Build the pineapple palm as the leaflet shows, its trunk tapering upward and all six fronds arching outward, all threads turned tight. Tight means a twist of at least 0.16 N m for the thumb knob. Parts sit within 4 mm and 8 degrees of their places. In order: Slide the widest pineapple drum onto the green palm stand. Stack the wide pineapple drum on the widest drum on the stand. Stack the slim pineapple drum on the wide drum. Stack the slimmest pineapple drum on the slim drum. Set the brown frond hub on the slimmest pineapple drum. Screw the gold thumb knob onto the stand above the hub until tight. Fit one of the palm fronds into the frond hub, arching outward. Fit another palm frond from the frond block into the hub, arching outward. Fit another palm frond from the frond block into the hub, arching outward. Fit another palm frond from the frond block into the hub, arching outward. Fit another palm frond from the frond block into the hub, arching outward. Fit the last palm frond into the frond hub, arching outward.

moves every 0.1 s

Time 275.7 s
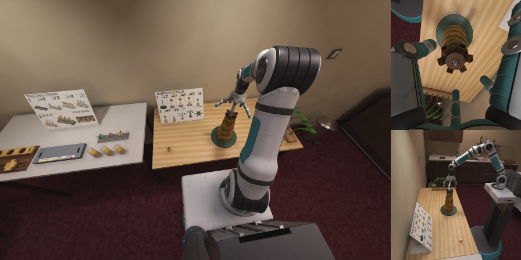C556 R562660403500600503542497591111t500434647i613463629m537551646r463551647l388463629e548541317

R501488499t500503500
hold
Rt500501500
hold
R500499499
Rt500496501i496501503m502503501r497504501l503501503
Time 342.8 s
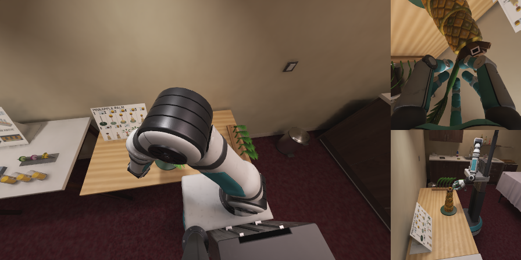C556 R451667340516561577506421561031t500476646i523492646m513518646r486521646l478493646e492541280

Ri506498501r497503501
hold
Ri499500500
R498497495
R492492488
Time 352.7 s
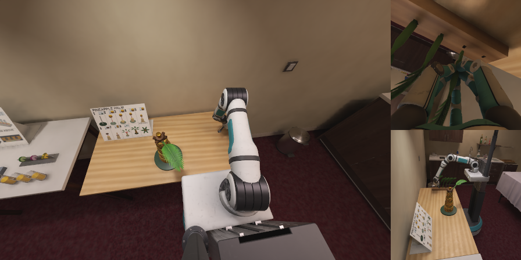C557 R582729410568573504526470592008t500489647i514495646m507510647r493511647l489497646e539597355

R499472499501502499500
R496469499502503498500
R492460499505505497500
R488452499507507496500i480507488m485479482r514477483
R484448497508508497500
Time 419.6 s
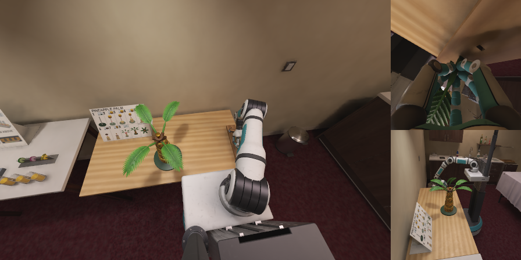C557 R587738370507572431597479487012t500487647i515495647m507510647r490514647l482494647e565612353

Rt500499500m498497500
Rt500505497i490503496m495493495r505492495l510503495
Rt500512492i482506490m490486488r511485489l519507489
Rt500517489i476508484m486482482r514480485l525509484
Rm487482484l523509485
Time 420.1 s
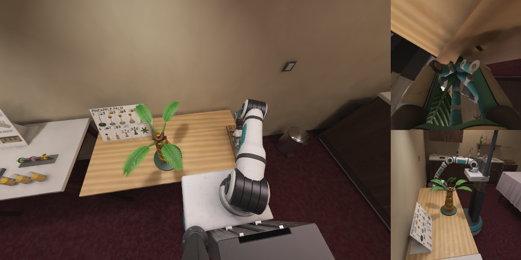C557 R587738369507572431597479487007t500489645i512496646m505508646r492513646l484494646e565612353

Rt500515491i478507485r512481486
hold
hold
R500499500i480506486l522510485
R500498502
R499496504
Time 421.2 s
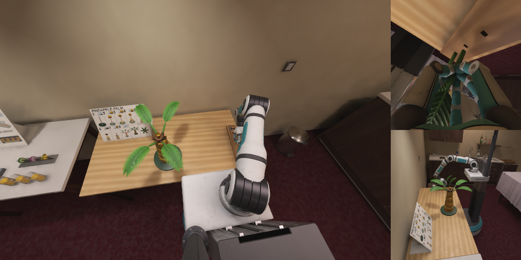C557 R587728371508572431597479489007t500490645i510497644m504508646r492513646l484494646e565606353

R495471498499495500500
R489469498499491500500t500513492i481505488r510479486l522511485
R480463500499485502500
R471457502499480504500
R464456504499480506500
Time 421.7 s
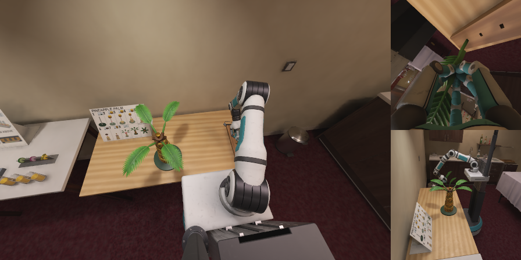C557 R577709372523572434597483515006t500490645i510497645m504507645r492513646l484494646e555586351

R461458505500481507500r510479485l522512484
R459460505501483509500
R458462504501484510500
R457464503502485510500
R455465502502486511500
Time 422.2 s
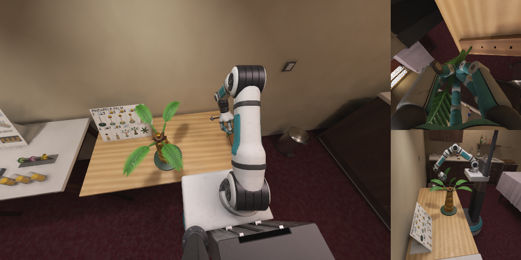C557 R554688375529578445589498545006t500490645i510497645m504507645r492513646l484494646e539565342

R454466499502486512500t499513492l522513485
R453468497503486512500
R453470496503486513500
R452472494503486513500
R452473492504486513500t499513492i482505488r509478485l522513484
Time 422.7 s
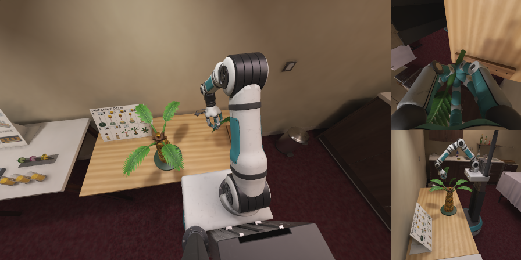C557 R527672373524588458572513568006t500490645i510497645m504507645r492513646l483494647e529549327

R452474490504486514500
R451476488505486514500
R451477487505486514500
R451479486506485515500
R451481484507485515500
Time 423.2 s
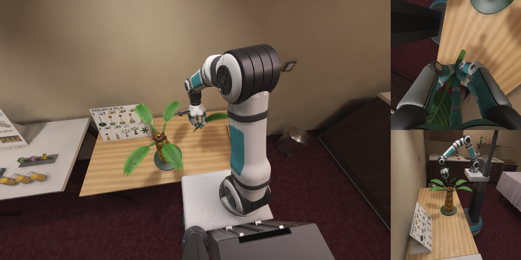C556 R499660367510596473544520587006t500490645i510497645m504507645r492513646l483494647e524538311

R451484482507485514500
R451487482508485514500t499513492m490481485l522514484
R453492483508486514500
R457498485508488513500
R467506491504491511500t499513492r508477485
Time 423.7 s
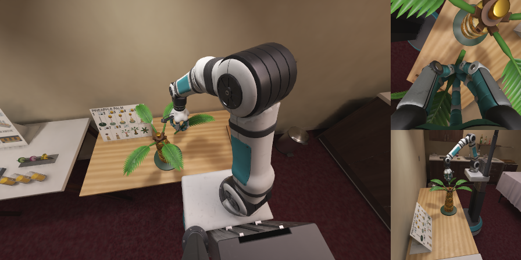C556 R473656359491599487515514598006t500490645i510497645m504507645r492513646l483495647e522532298

R478512497500493509500t499513492
R486515501498495507500t499513492i483505489
R491513502497497506500t499513492
R496507501t499513492l522515483
Rt499513492
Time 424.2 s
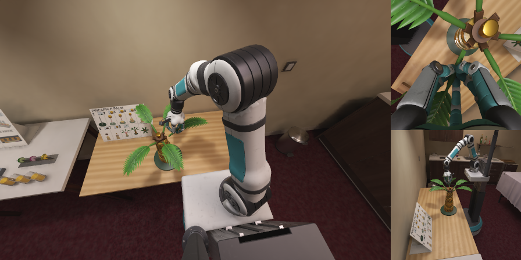C556 R466662359483597483507518598006t500490645i510497645m504507645r492513646l483495647e519535303

Rt499513492m490482485
R501499499t499513492r508477484
R500499499499500501500t498512492
R497500498498500503500t498512492
R495501497497501505500t498512492
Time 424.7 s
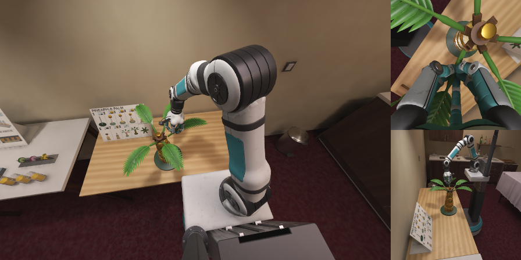C556 R465662358480596481507521598006t500490645i510497645m504507645r492513646l483495647e519536304

R495501497t498512492
R497502498t498512492i484505489
R499503500t498512492
R500503501t498512492
R501502501t498512492
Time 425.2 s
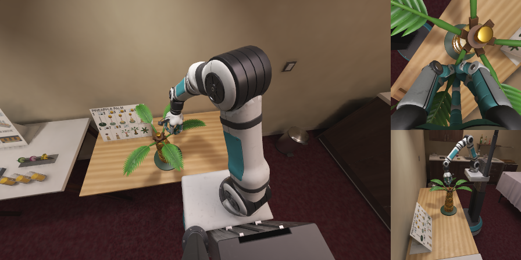C556 R463664358478595480507522597006t500490645i510497645m504507645r492513646l483495647e518537305

R501502501t498512493i484505490m491482486l522516483
R501502501t498512493r508476484
R501501500501501500500t498512493
R499500498503503497500t498512492
R497499496505505493500t498512492
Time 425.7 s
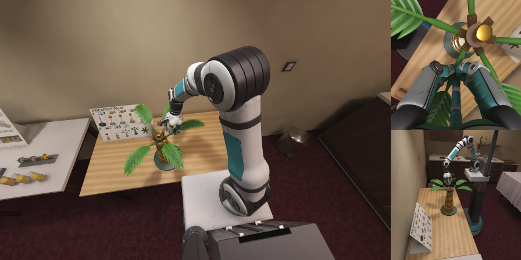C556 R462664359480597483510519598006t500490645i510496645m504507645r492513646l483495647e517537305

R496498493507506491500t498512492
R496498492509507490500t498512492i485505490l523515482
R496498492509507490500t498512493
R496498493507506492500t498512493
R498498496504504495500t498512493l523516482
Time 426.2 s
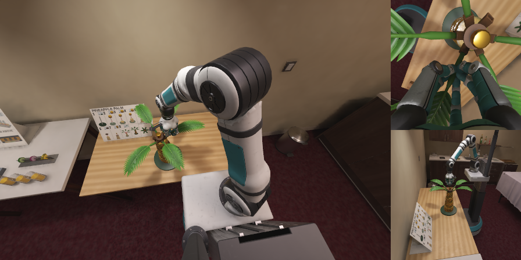C556 R460664356494600498523503597006t500490645i510497644m504507645r492513646l483495647e515535299

Rt498512493
Rt498512493i485505491
Rt498512493
Rt498512493
R499502498t498512493
R496505498t498512493
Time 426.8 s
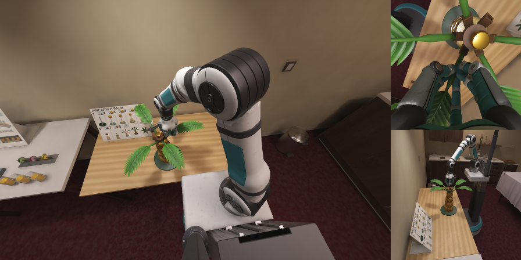C556 R459664356495600498524503597006t500490645i510497645m504507645r492513646l483495647e514535298

R495506498t498512493
R495506498t498512492i486505491
R497504498t498512492
Rt498512492r507475483
Rt498511493
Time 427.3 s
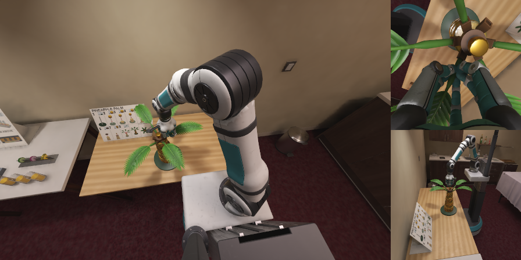C556 R457666355495600498524503597006t500490645i510497644m504507645r491513646l483495647e512536300

Rt497511493m492483487
Rt498510494i488504493m493485489r508479486l521513485
Rt499504498i495502497m497493496r503491495l509506495
R500502499t500499500i501500500m500501500r499500500l500500501
Rl499500500
Rt500499500m501500500r499500500
Rt500499500i500499500m501500500l500500499
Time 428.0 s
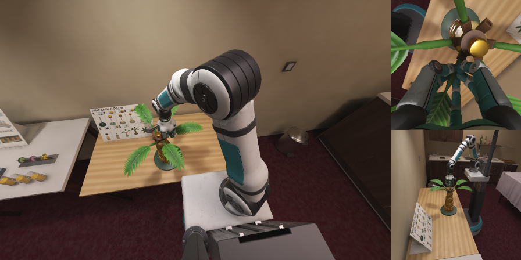C556 R457667355495600498524503597011t500488645i512497645m505510646r490515647l481494648e511536300

Rt500498500i502499500m502501500r499501499l499500499
Rt500492500i506498500m506506500r497504499l495498499
Rt500486501i510497501m511512500r494508500l491497499
Rt500487501i511496501r493508500l491497499
Rm506508501r496505500l495498500
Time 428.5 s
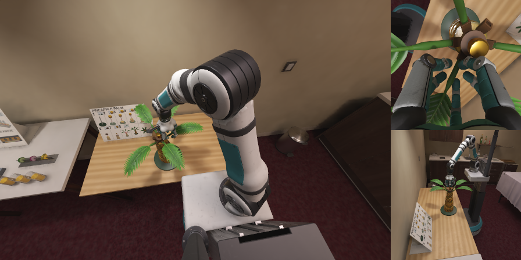C556 R457667355495600498524503597035t500474646i520494645m514520646r484522646l473491646e511536300

Ri506498501l499500500
Ri507498502
R501498499i508497503r499500501l501501501
R501490499i508497503l501500501
R501479500i509497503
R502471500r500499500
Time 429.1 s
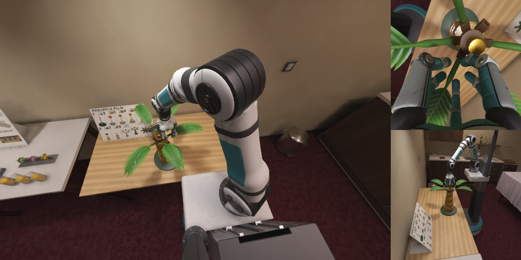C556 R457663355495600498524503597039t500473646i527491647m515522646r483523647l473491647e513535298

R503468499i499500500r501499500l501500500
R503467499i497501499
R503467500
R503467500
R503467500
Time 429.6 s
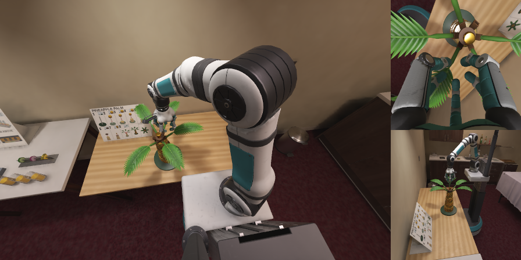C556 R458645356495600499524503597038t500473646i526491647m515522646r484522647l474491647e520531291

R504467500
R505467500500500499500
R515472506499503495500
R527479514497506491500
R536492523496510491500
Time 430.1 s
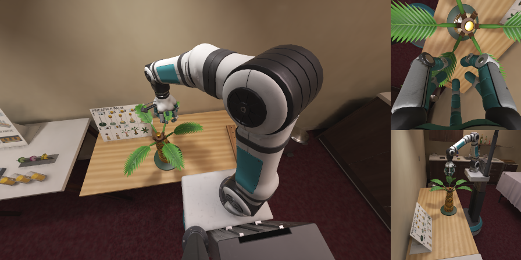C556 R464629359502600497529503596038t500473646i526491647m515522646r484522647l474491647e524529288

R542505530497513491500
R545513532497515492500
R545517530497516494500
R546519527498516494500
R547521524498516494500
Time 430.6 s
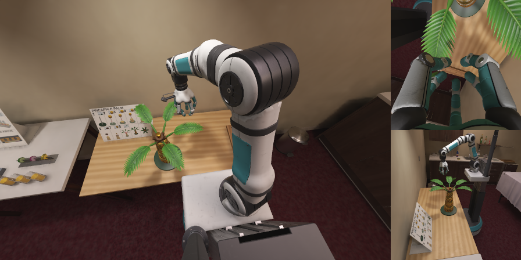C556 R488636375513598488555503584038t500473646i526491647m515522646r484522647l474491647e524533300

R547522521498516495500
R548522519498516496500
R549523517498515496500
R549525514498515496500
R550526511498516496500
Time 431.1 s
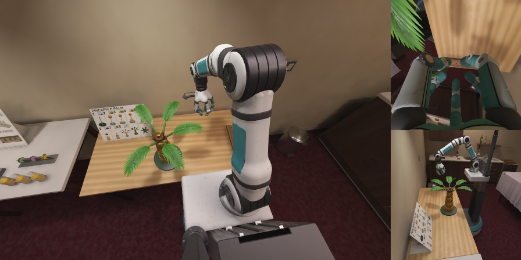C556 R514650386516596478577502563038t500473646i526491647m515522646r484522647l474491647e528539313

R550526509498516496500
R550526506498515497500
R550527503498515497500
R550528500498515496500
R549528497498515496500
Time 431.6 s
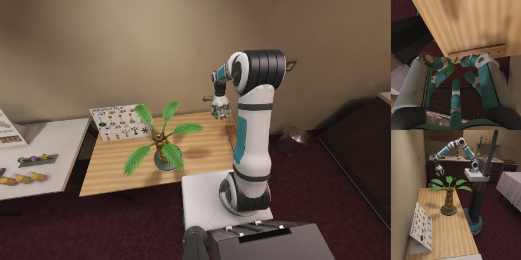C557 R541665389514594469593499537038t500473646i526492647m515522646r484522647l474491647e537546325

R548529494498515497500
R547530492498514497500
R546531489498514497500
R545531487498515497500
R544532484498515497500
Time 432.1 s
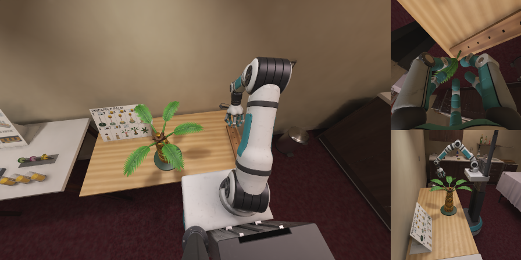C557 R567682384508592461599495509038t500473646i526492647m515522646r484522647l474491647e550556334

R542533482498514497500
R538535480498513496500
R534537480498513495500
R525537483497510496500
R515536486496506497500
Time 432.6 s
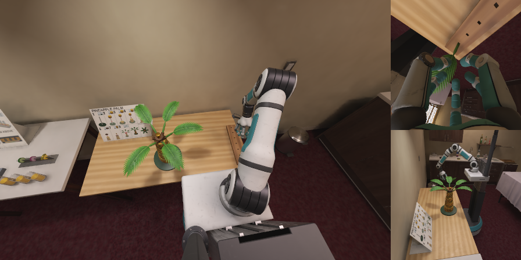C556 R586702374504589455598488485038t500473646i526492647m515522646r484522647l474491647e563568340

R507534489494502497500
R502532491492500498500
R500527493492500498500
R500520494494500499500
R499510496
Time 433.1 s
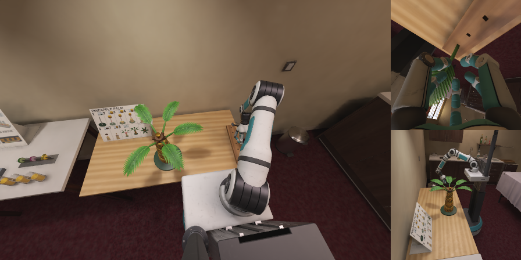C557 R588719369506582443597483485038t500473646i526492647m515522646r484522647l474491647e566585347

R500503498
hold
R500499499
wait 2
R499499499
R498499499
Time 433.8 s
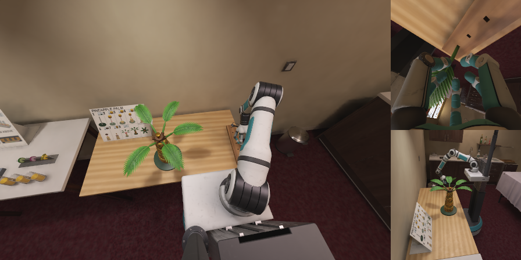C557 R588720369506582443597483485038t500473646i526492647m515522646r484522647l474491647e566586348

hold
hold
hold
R501506494497500499500
R502514490494500499500
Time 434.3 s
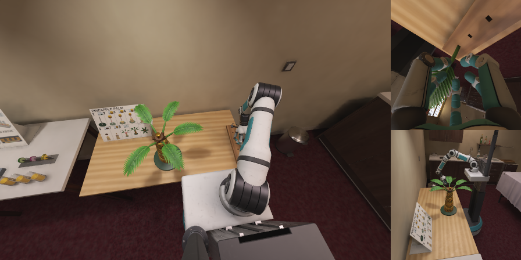C556 R588722368506580440597481485038t500473646i526492647m515522646r484522647l474491647e565587349

R502518488493500499500
R502518487493500499500
R501518486493500499500
R501517487494500499500
R502514488
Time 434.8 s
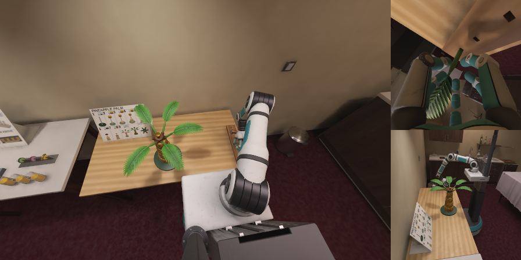C557 R589731361507572431597478488038t500473646i526492647m515522646r484522647l474491647e567600351

R502511489499500500500
R501510488
R500510489
R500510489l500501500
R501509490
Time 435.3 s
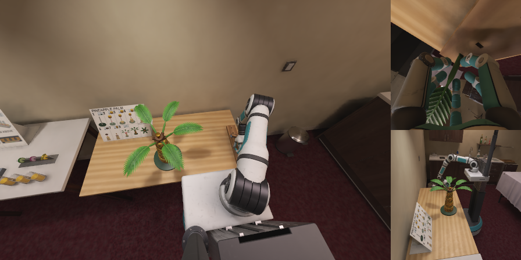C557 R589737356507571430597478488038t500473646i526492647m515522646r485523647l475491647e568604351

R501505493r499499500l500502499
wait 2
Rt500501500i498501500m500499500r500497500l501501500
Rt500504501i495502500m498496501r502495500l503502501
Rm498496501r503495500
Rt500505500i495502500m497496500r503495500l504502500
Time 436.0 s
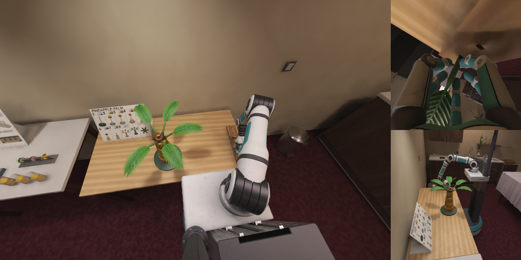C557 R590738355507571430597478488032t500476647i523493647m514519647r487520647l477492647e569604351

Rt500506499i494502499m496495499r503495499l506503499
Rt500506500i494501500m496495500r503495500
Rt500505500i495501500m496495500r503495500l505502500
Rt500505500i495501500m497495500r502495500l500501500
Rt500505500i495502500m496495500r503495500l499500500
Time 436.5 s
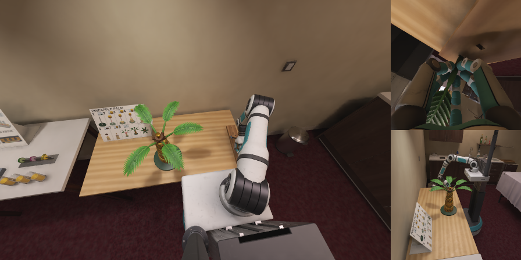C557 R590738355507572431597478488016t500484647i516495647m509513647r491514647l482494647e569604351

Rt500505499i499500499m496495499r501498499
Rt500502500m496495499
Rt500500499i500500499m496495499
Rt500501499i499501499m499498499r501497498l502501499
Rt500508496i490504495m494492494r507490494l510504495
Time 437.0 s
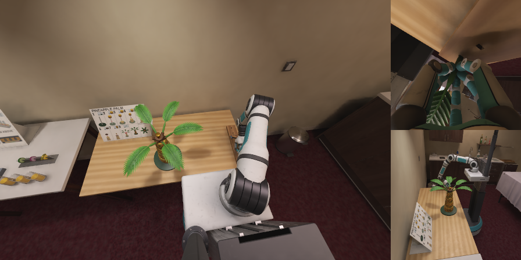C557 R590738355507572431597478488011t500485647i515495646m506508647r491513647l480493647e569604351

Rt500515492i482506489m490486487r512483488l519507489
Rt500518489i476508484m486481483r515479483l523508485
Ri478507485r514479484l522507486
Rr513479484
Ri480506487l521508487
hold
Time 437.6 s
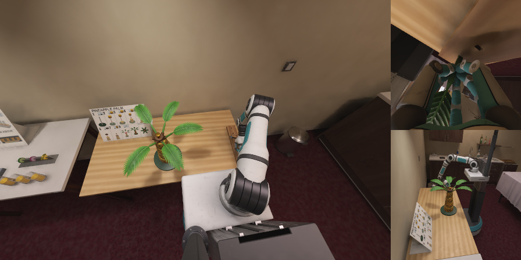C557 R590738355507572431597478488007t500488646i512496645m505507646r493512646l484494646e569604351

hold
R499499500
R499498502
R499496503i481506487m488481484l520509486
R500493504
R500486503
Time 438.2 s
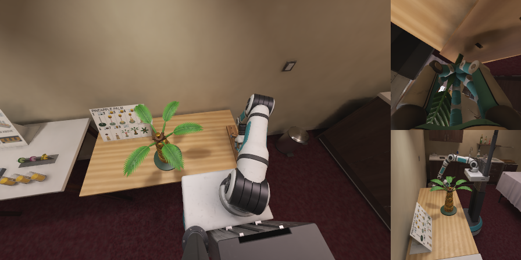C557 R589736356507572431597478488006t500489645i510496644m504507646r493512647l483494646e568604351

R500479501
R499474500500499500500
R499472502500498501500
R498471509501494504500t500515491i483506489r512478484l520510486
R496470516502489507500
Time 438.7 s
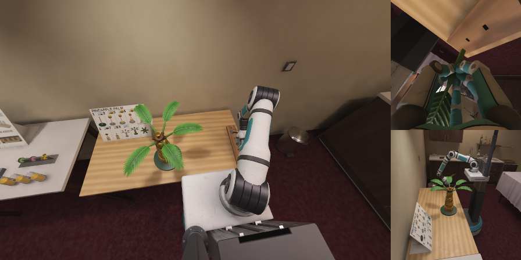C557 R589722360509573432598483495006t500489645i510496644m504507646r493512647l483494646e566592350

R491468527503483509500
R487466535504479512500
R483465539504476513500
R479464538504475512500
R475464537504475512500l520511486
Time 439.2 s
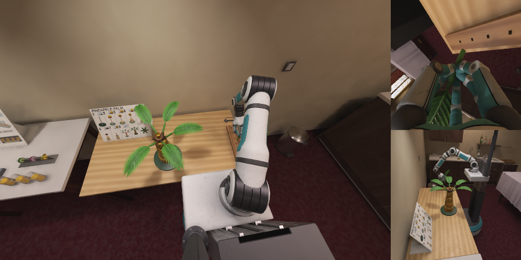C557 R580703380519581444593503536006t500489646i510496644m504507646r493512647l483494646e556578347

R473464536504475511500
R471464535504476511500
R468464533503476510500
R465465530503475509500
R463465528503475509500
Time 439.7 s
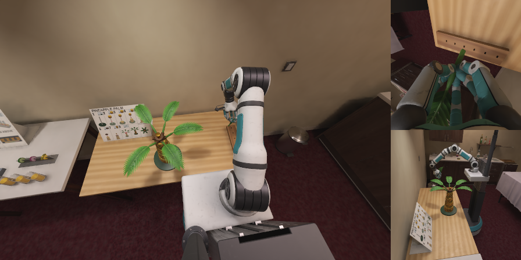C557 R562684399526588461564515576006t500489646i510496644m504507646r493512647l483494646e544567343

R462465525503475509500
R460465523503475509500
R458466520502475508500i484506490r512477483l520512485
R457466518502474507500
R456467515502474507500
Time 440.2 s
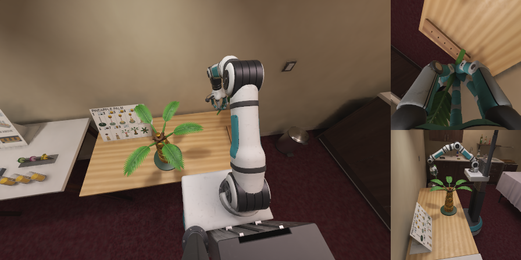C557 R539665411527594478517518597006t500489646i510497644m504507646r493512647l483494646e533559337

R454467512502474507500
R453468509502474506500
R453468507502473506500
R452469504501473506500
R451469501501473505500
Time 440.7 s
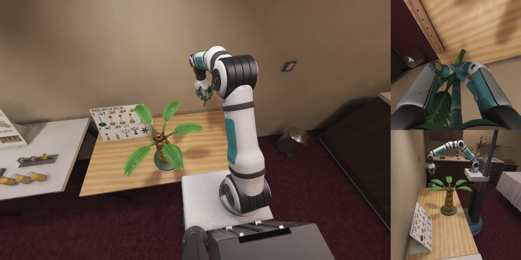C557 R512648416524597494465514593006t500489646i510497644m504507646r493512647l483494646e524552329

R451470498501473504500
R451472496501473504500t499514491i485506490r511476483l520513485
R452474493501472504500
R452475490501472504500
R452477487501473503500
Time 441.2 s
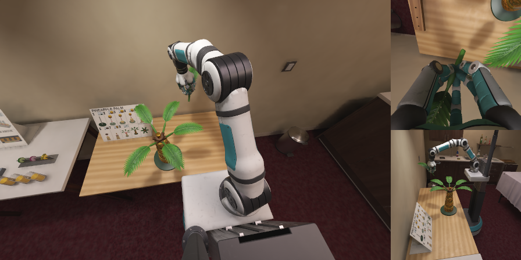C557 R484634413517598507422509562006t500489645i510497644m504507646r492512647l483494646e517547320

R453478486501473502500
R453480483501472502500
R454482481500472502500
R456485478500472501500
R457488476500472501500
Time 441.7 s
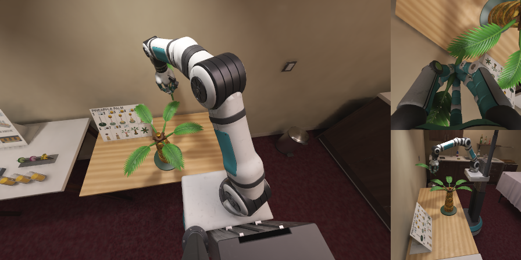C556 R458625404509598515401507513006t500489645i510497644m504507646r492512647l483494646e510544313

R458490474500472500500
R459493473500472500500
R460497471500473499500t499514491i486506491r511475482l520514484
R462500469500473499500
R463504467499472498500
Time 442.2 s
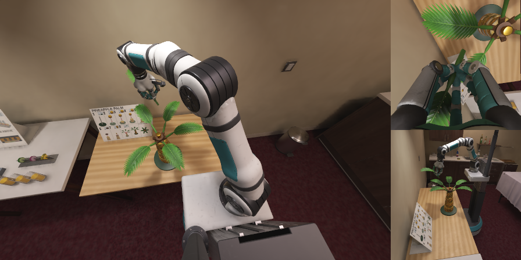C556 R435623388502598518409509461006t500489645i510497644m504507646r492512647l483495646e505542306

R466508466499472497500
R468513465498472497500
R471517464498473497500
R474523463498473496500
R477528462497473494500t499514491l521514484
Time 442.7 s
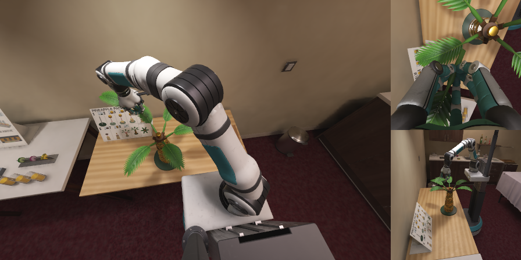C556 R418633369502599515442513419006t500489645i510497644m504507646r492512647l483495646e497544301

R481533462497474494500t499514492i487506492
R486538462496475493500t499514492
R492539464496477493500t499514492
R497538469497480493500t499514491r511475481
R504532478499486493500t499514491
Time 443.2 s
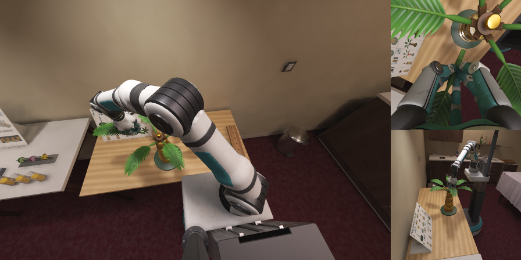C556 R412655350511599511484513402006t500489646i510497644m504507646r492512647l483495646e488549298

R510525487502491494500t499514491
R512519493503494495500t499514491
R511513496503496495500t499514491
R507506498502498497500t499514491i488505492
R503501498t498514491r511474481
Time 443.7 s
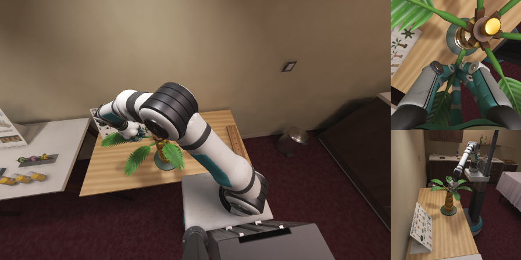C556 R417663348518597517494518402006t500489646i510497644m504507646r492512647l483495646e485551297

Rt498514491
Rt498514491i488505493l521515484
Rt498514491
Rt498514491
R502499499t498514492
R503499499t498514491l521515483
Rt498514491i489506493
Rt498514491
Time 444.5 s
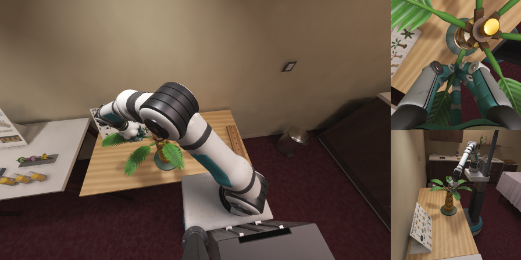C556 R417663348518597517493518402006t500489646i510497644m504507646r492512647l483495646e485551297

Rt498514491
Rt498513491
R504498500501500499500t498513491
R509498502502500498500t498513491
R510498502501500498500t498513492i489505494
R508500501t498513492r511474480
R505502499t498513492i490506494
